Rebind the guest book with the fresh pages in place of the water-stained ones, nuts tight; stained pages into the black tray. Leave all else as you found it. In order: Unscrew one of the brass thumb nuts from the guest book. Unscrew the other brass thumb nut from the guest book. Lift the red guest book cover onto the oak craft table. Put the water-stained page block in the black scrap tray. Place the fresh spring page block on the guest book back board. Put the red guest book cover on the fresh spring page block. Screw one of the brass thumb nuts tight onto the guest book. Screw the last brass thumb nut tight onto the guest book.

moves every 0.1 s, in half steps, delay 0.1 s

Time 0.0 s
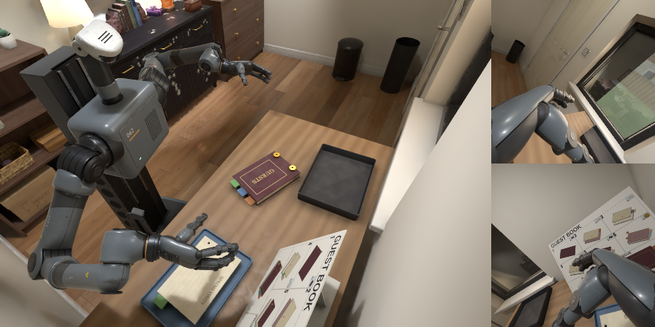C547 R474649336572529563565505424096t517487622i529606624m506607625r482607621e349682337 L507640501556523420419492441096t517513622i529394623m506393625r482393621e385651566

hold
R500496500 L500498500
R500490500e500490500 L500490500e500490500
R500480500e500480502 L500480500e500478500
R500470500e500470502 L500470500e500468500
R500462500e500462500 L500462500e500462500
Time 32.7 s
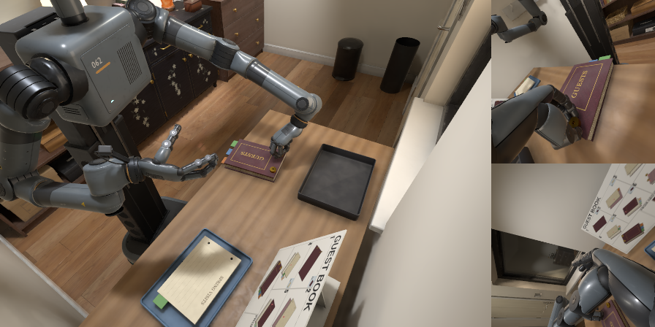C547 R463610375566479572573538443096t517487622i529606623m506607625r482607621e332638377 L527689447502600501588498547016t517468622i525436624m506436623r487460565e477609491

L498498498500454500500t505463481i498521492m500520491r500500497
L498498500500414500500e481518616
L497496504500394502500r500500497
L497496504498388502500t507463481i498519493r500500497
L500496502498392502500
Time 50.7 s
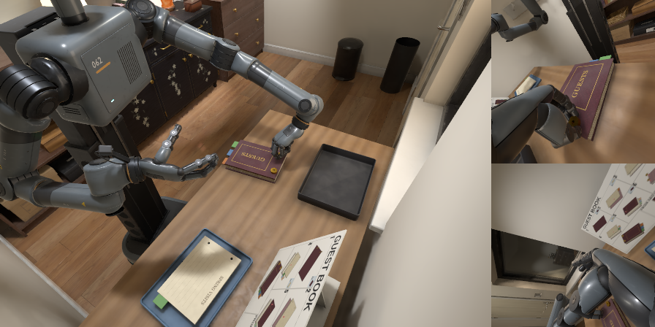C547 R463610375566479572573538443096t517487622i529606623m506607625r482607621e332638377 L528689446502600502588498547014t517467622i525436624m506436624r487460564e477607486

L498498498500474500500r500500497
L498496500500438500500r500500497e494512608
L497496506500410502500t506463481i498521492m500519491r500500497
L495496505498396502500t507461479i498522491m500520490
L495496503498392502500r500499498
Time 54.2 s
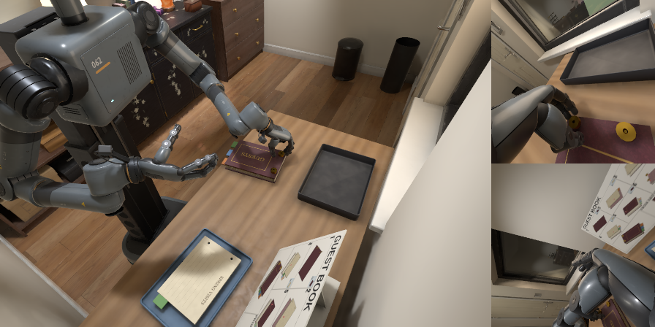C547 R463610375566479572573538443096t517487622i529606623m506607625r482607621e332638377 L526688445498600500402498481033t516478624i526429625m506428625r487459564e449637514

L499498504496612497500
L500498502496606497500r500500501
L502498502496600499500
L502498502498594500500
L506498503498586500500m500501500
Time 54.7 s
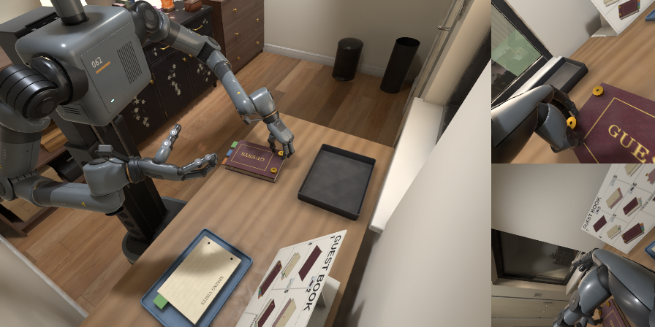C547 R463610375566479572573538443096t517487622i529606623m506607625r482607621e332638377 L525689445498600503431497573033t516478624i526429624m506428625r487460567e457620532

L508498503498582500500
L508496501498582500500
L506496499500586500500
L505496497500590500500
L505496497498598500500
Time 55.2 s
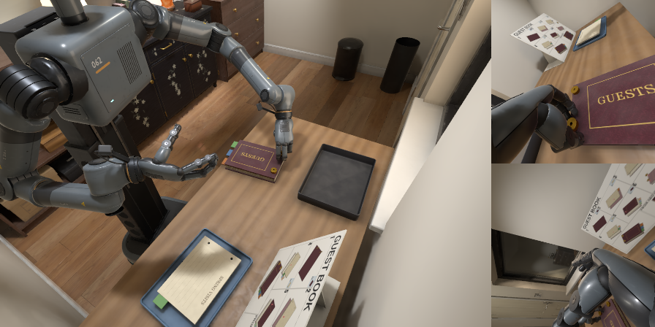C547 R463610375567479572573538443096t517487622i529606623m506607625r482607621e331638377 L526689446501600503512496599033t516478624i526429624m506429625r487459567e471609521

L505496497498606500500
L503498496500610500500
L503498496502600500500
L501496496502562500500
L498496498
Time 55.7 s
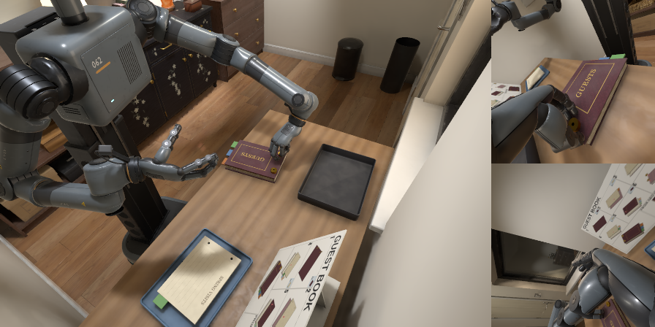C547 R463610375567479572573538443096t517487622i529606623m506607625r482607621e331638377 L527689446502600501583498556033t516478624i526429624m506429625r487459567e477608495

hold
hold
hold
Lt501499500m500501500
L506500499t501494500i499505500m500506500
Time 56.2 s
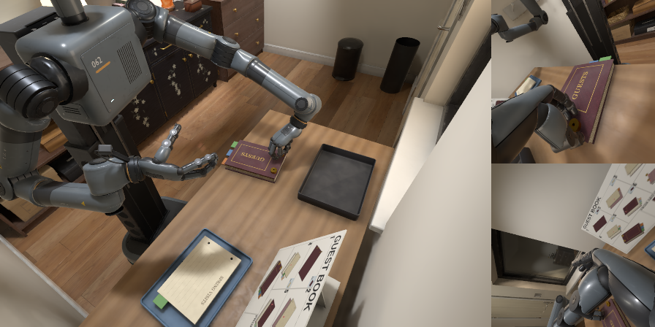C547 R463610375566479572573538443096t517487622i529606623m506607625r482607621e332638377 L526689446502600501588498548033t516478624i526429624m506429625r487459567e477607491

L510500501500502500500t500488500i499511500m500511500
Lt501489498i500505499m500505498r500500499
Lt500499500i500501500m500502500r500501500
Lt501494498i500505498m500505498
Lt502478492i499515496m500514495r500500498
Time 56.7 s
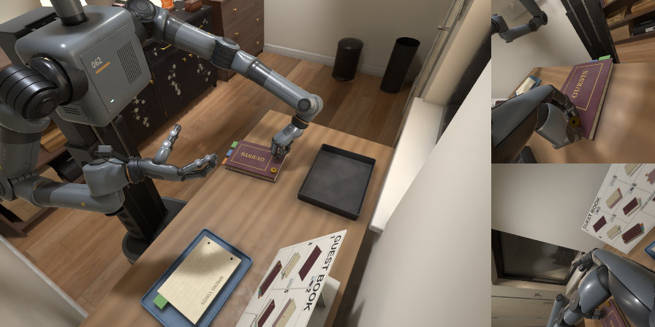C547 R463610375566479572573538443096t517487622i529606623m506607625r482607621e332638377 L528689446502600501588498547019t517470623i525434625m506435625r487460567e478607488

Lt505463483i498521493m500520491r500500497
L502500500502492500500t505461480i498523492m500520490
L500500500502456500500t504467485i498519493m500516492r500500497e500506569
Re503504507 L498498500500418500500t503472488i499517494m500514494r500500497
L495498505498400502500t505468485i498519493m500516492
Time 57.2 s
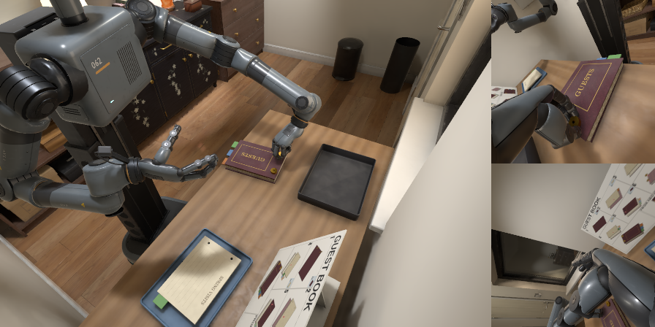C547 R463610374566479572573538443096t517487622i529606623m506607625r482607621e332638377 L528689445502600503576497565013t516467623i525436625m506438624r487460563e478607493

L495498505498396502500t507464482i498520492m500518491r500500497
L493498503500398502500t508462480i498522491m500519490
L494498499500402502500t507464482i498521492m500519491r500500497
L492498497498408502500i498520492m500518491r500499498
L493498495498414502500t507465483r500499498e458520553
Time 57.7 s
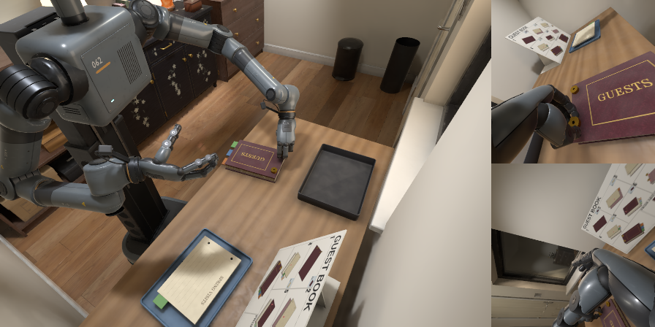C547 R463610375566479572573538443096t517487622i529606623m506607625r482607621e332638377 L527689446499600504486496599013t515467623i525437624m506438624r487460559e469609527

L493496495496416501500t507466484i498519493m500517492e443554534
L493498495498414502500t507467484r500499499e437570517
L496498497500412500500e441572500
L497498495500406500500t507468485r500499499
L499498496500400500500
